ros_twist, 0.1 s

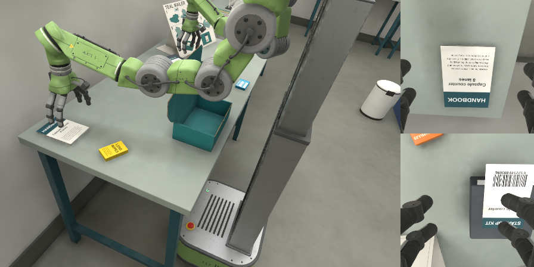R 467 -402 941, 0 0 -100, 31 95 0, 75, tips 19 -46 147, 18 45 146, -18 45 147, -18 -45 147. L 607 291 914, -1 0 -100, -5 100 0, 125, tips 18 70 146, 18 -71 147, -18 -70 147, -18 70 147. Base. Camera -14 843 1506, 20 -74 -65, -92 -37 13

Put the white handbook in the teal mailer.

right_twist: {linear: {x: 0.000, y: 0.000, z: 0.000}, angular: {x: 0.00, y: 0.00, z: 0.00}}
right_gripper: {position: 0.075}
right_thumb: {thumb_x: 0.000, thumb_y: 0.000, thumb_z: 0.000}
right_index: {index_x: 0.000, index_y: 0.000, index_z: 0.000}
right_middle: {middle_x: 0.000, middle_y: 0.000, middle_z: 0.000}
right_ring: {ring_x: 0.000, ring_y: 0.000, ring_z: 0.000}
left_twist: {linear: {x: 0.000, y: 0.000, z: 0.000}, angular: {x: 0.00, y: 0.00, z: 0.00}}
left_gripper: {position: 0.125}
left_thumb: {thumb_x: 0.000, thumb_y: 0.000, thumb_z: 0.000}
left_index: {index_x: 0.000, index_y: 0.000, index_z: 0.000}
left_middle: {middle_x: 0.000, middle_y: 0.000, middle_z: 0.000}
left_ring: {ring_x: 0.000, ring_y: 0.000, ring_z: 0.000}
cmd_vel: {linear: {x: 0.027, y: -0.005}, angular: {z: -0.02}}
